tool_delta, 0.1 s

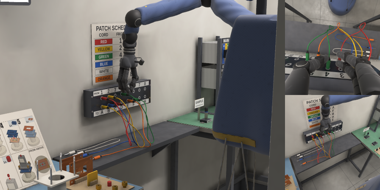R -71 383 2250, -3 100 1, -57 -1 -82, 22, tips 0 -23 177, 15 21 178, -15 21 178. Base. Camera 1481, 0 18 98, 100 0 0

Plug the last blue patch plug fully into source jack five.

R516540486499491486499t500500500i500500500m500500500 B500500500
